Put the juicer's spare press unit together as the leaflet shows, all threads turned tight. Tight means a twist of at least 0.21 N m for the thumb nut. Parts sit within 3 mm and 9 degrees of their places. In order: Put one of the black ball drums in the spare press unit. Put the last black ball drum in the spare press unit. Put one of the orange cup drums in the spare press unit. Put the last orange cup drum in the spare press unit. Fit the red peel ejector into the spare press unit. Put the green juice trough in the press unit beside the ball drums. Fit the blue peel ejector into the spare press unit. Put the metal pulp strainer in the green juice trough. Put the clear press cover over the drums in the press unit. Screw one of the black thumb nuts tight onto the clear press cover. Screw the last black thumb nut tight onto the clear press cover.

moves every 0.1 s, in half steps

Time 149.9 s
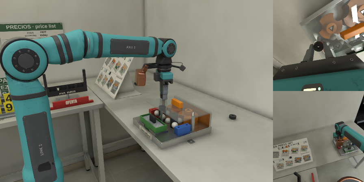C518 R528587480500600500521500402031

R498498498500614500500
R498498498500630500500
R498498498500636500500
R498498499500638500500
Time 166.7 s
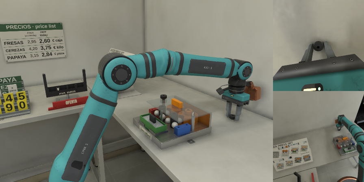C518 R610612472500600500455500589030

R499496497500500500470
hold
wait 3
R493478496
R485458490500496500500
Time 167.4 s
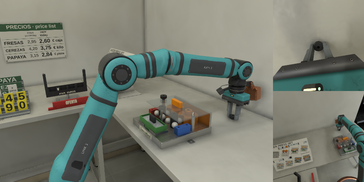C518 R610611472500600500455500589030

R466436478500486500500
R445428463500472500500
R430430453500458500500
R422434447500450500500
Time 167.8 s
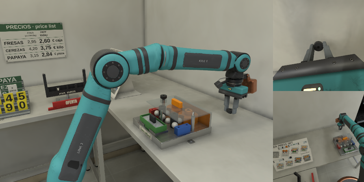C518 R604602469500600500446500584030

R422442447500446500500
R426446448500442500500
R427448450500440500500
R428450452499440501500
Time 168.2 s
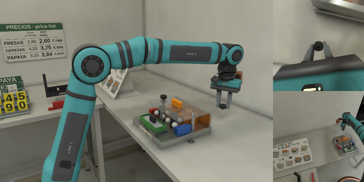C518 R590591459500600500419500559030

R427452452498440501500
R426454451498440501500
R424454450500440500500
R423456450500440500500
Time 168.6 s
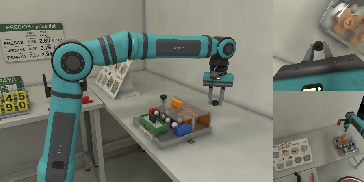C518 R578584451500600500404500527030

R421456448501442502500
R419458446500444502500
R414464442500448502500
R413474441500454500500
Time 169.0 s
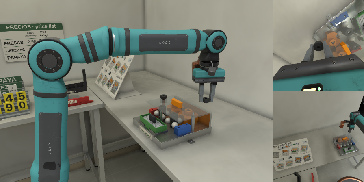C518 R564577442500600500400500494030

R419494447500468500500
R435514457498482500500
R458532474
R479536485
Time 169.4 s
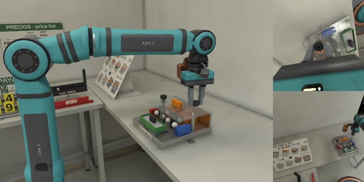C518 R553578434500600500402500479030

R491526496
hold
hold
hold
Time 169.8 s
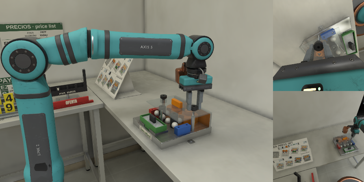C518 R552582434500600500402500479030

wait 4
R498500500
R500504500
R500508500
R498510500
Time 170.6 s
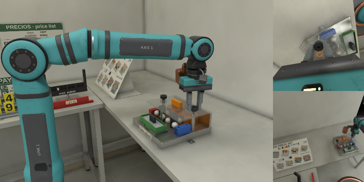C518 R552583434500600500402500479030

R498510500502498500500
R498508500
R498510500
R498512500
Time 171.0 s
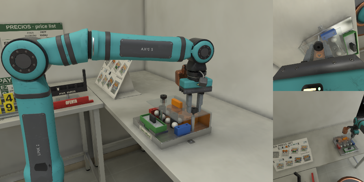C518 R552584434499600500402500478030

hold
R498504500
hold
hold
R498500500500524500500
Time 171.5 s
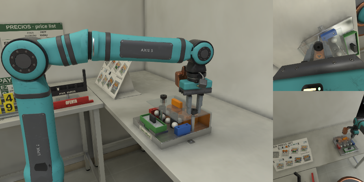C518 R552586434499600500402499478029

R498500500500550500500
R498500500500588500500
R498500500500612500500
R498500500500630500500
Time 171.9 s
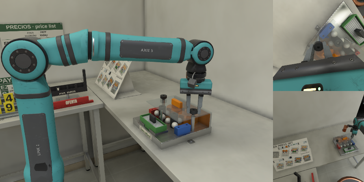C518 R552586434499600500402499519029

R498500500500638500500
R499500498500640500500
R499500498500640500500
R499500499500640500500
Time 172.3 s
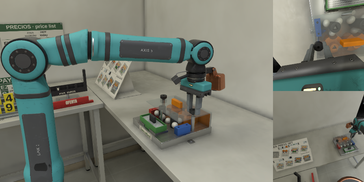C518 R552586434500600500445500584029

R498500499500640500500
R500500500500640500500
R500500500500640500500
R500500500500640500500
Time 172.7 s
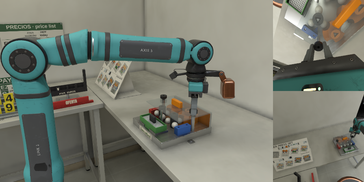C518 R552586434500600500524500597029

R500500500500640500500
R500500500500640500500
R500500500500640500500
R500500500502638501500
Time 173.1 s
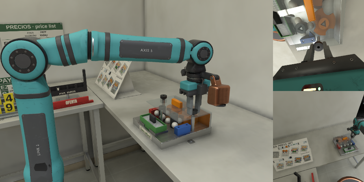C518 R552586434500600500592500540029

R500500500502638501500
R500500500502640501500
R500500500500640500500
R500500500502640500500
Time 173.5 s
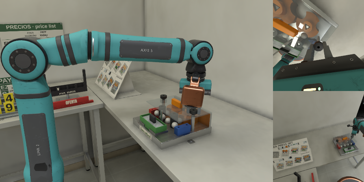C518 R552586434500600500596500471029

R500500500502636499500
R500500500502614499500
R500500500501588502510
R500500500502550501509
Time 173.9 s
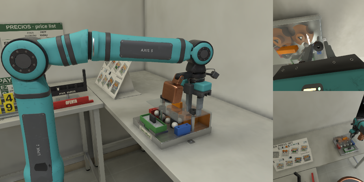C518 R552586434499600500551500414039

R498498499500520500500
R496496498501482498500
R496496498501448498500
R498498499500412500500
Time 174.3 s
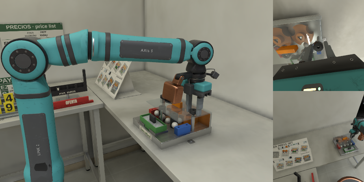C518 R552586434500600500556500417038

R500498500500386500500
R499498501500370500500
R497498500500364500500
R497498499500362500500
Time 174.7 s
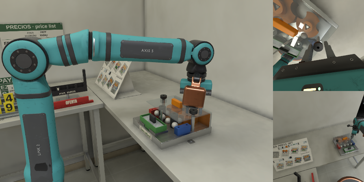C518 R552586434499600500596501473038

R498498499499362498500
R498498500500362498500
R498498500500364498500
R498498499500364500500
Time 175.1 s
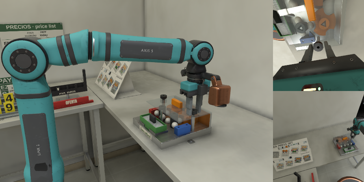C518 R552586434500600500580500559038

R498498499500364500500
R499498499500362500500
R497496500502362499500
R497496499502362499500
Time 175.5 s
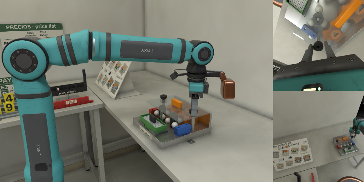C518 R552586434499600500512500599038

R498496498502364500500
R498498500500364500500
R498498500500364498500
R498498499501362498500
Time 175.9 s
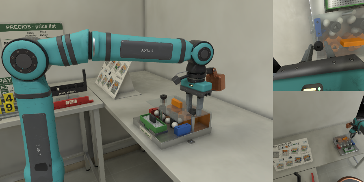C518 R552586434500600500437500578038

R498498499500362500500
R499498499500362500500
R498498501500364500500
R497498499500364500500
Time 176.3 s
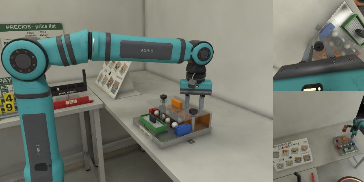C518 R552586434500600500402500518038

R498498498500364500500
R498498498500362500500
R498498500500362500500
R498498499500362500500
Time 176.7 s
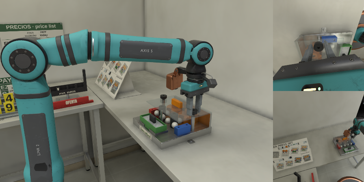C518 R552586434500600500425500434038

R498498499500364500500
R500498500500378500500
R498496501500400500488
R498496501498432501500
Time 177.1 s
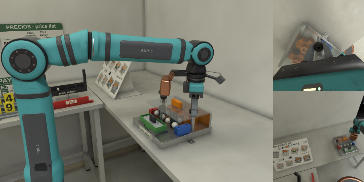C518 R552586434500600501479501402030

R498498500498464500500
hold
R498498500500498500495
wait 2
R498498500500526500500
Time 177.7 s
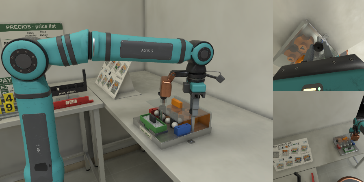C518 R552586434500600500495500400029

R498498500500554500500
R498498500500590500500
R498498500500614500500
R498498501500630500500
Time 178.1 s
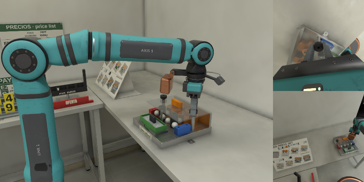C518 R552586434500600500454500411029

R498498501502636499500
R498498501502636499500
R499498502501636498500
R499498502500638500500
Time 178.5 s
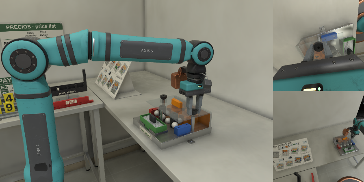C518 R552586434499600500404499471029

R500498500500638500500
R500498500500638498500
R500498500500636498500
R500498500499636498500
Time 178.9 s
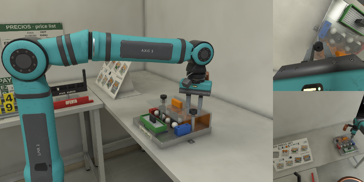C518 R552586434499600500413499549029

R500498500499638498500
R500498500499638498500
R500498500500638497500
R500498500501638498500
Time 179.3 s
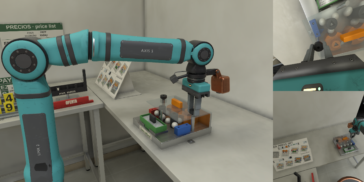C518 R552586434499600500475500597029

R500498500500638500500
R500498500500638500500
R500498500500636500500
R500498500500636500500
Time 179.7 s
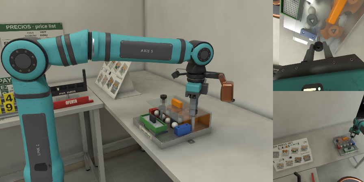C518 R552586434500600501553500585029

R500498500500636500500
R500498500499638501500
R500498500499638502500
R500498500499638502500
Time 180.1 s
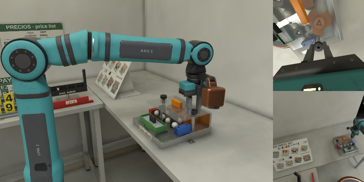C518 R552587434500600500598500520029

R500498498500636500500
R500498498500636500500
R500498498500636500500
R499498498500624500500
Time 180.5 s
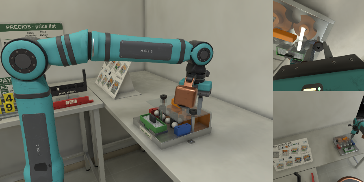C518 R552587434500600500583500444029

R499498498500602500510
R499498499500568500509
hold
R497496501500496500500
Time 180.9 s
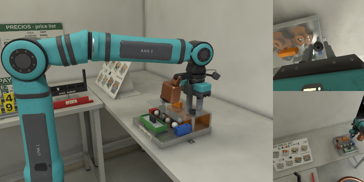C518 R552587434500600500547500412038

R498496499500462500500
R498496499500426500500
R498498499500394500500
R497498500500374500500
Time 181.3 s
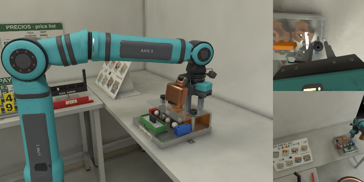C518 R552586434500600500574500432038

R499498501500364500500
R498498501500364500500
R497498499500362500500
R498498498500364498500
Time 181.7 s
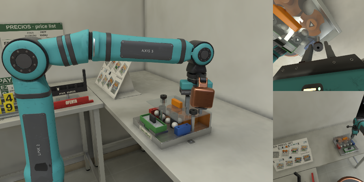C518 R552587434499600500600501495038

R498498498500362498500
R498498499501364498500
R498498499500362500500
R497498500500364500500
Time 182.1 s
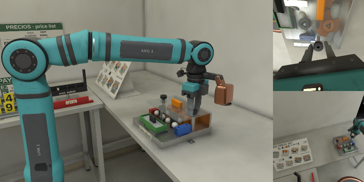C518 R552587434500600500565500576038

R497498500500362500500
R497498499502364499500
R497496499502362499500
R498496498502364498500
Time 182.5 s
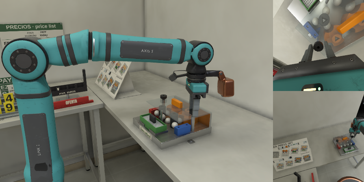C518 R552587434499600500490500600038

R498496500500362498500
R498498499501364498500
R500498500500362500500
R498498499500364500500
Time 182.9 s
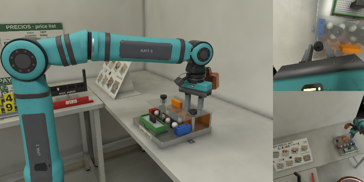C518 R552586434500600500421500562038

R499498498500362500500
R497498499500364500500
R498498499500362500500
R500498500500364500500
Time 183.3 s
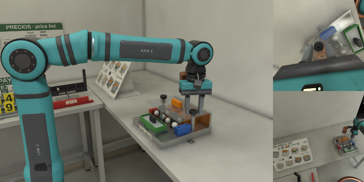C518 R552587434500600500400500496038

R498498500500362500500
R498498499500364500500
R498498499500362500500
R499498499500370500500
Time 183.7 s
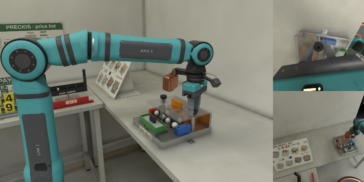C518 R552587434500600500442500419038

R500498500500390500500
R498498501498418501488
R498496501498452501500
hold
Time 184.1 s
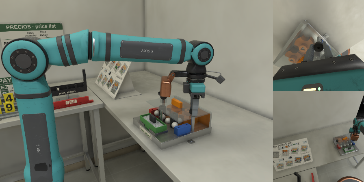C518 R552587434500600500493500400030

hold
hold
R498498500500500500496
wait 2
R498498500500526500500
R498498500500554500500
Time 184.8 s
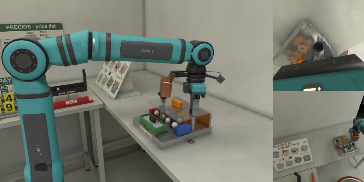C518 R552587434499600500496500400029

R498498500500590500500
R498498500500614500500
R498498501500630500500
R498498501500636500500
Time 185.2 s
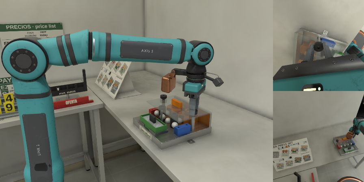C518 R552587434499600500438499421029

R498498501502638499500
R499498502501638498500
R499498502501638498500
R499498502500636500500
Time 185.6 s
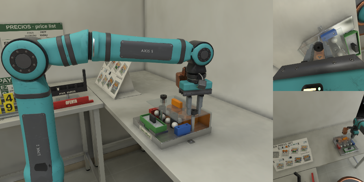C518 R552587434499600500400499491029

R500498502500636500500
R500498500500638498500
R500498500499638498500
R500498500499638498500
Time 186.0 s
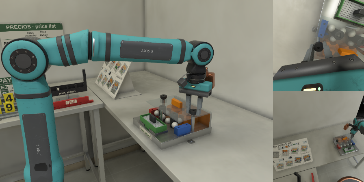C518 R552587434499600500418499557029

R501498502499636498500
R502498501500638497500
R502498501499638497500
R502498501501638498500
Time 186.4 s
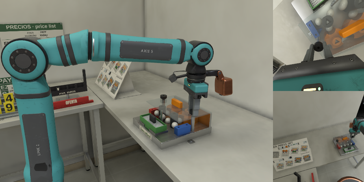C518 R552587434499600500495500600029

R502498500500636500500
R502498500500636500500
R502498499500638500500
R502498499499638498500
